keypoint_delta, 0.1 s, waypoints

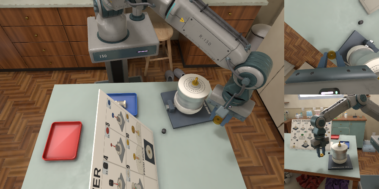R 257 524 300, -1 100 -1, -80 0 60, 27. Base. Camera 627, 1 80 61, 100 -1 0

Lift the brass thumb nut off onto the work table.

R503550495479499515523500484 B500500500
